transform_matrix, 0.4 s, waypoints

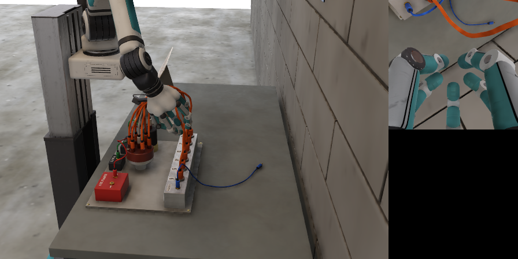R 414 -404 285, 44 30 -85, 86 13 49, 30, tips 0 -23 146, 22 -7 147, 13 18 146, -13 19 147, -21 -7 146. Base. Camera 569 -1590 832, -8 90 -42, 100 10 0
matrix: -0.255 0.861 0.441 0.414 0.946 0.127 0.299 -0.404 0.201 0.493 -0.847 0.285; gripper: 0.030; thumb: 0.000 -0.023 0.146; index: 0.022 -0.007 0.147; middle: 0.013 0.018 0.146; ring: -0.013 0.019 0.147; little: -0.021 -0.007 0.146
base: 0.000 0.000 0.000

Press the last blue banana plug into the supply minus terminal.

matrix: 0.180 0.883 0.433 0.482 0.940 -0.285 0.190 -0.334 0.291 0.373 -0.881 0.324; gripper: 0.029; thumb: 0.000 -0.022 0.146; ring: -0.014 0.019 0.146; little: -0.022 -0.007 0.146
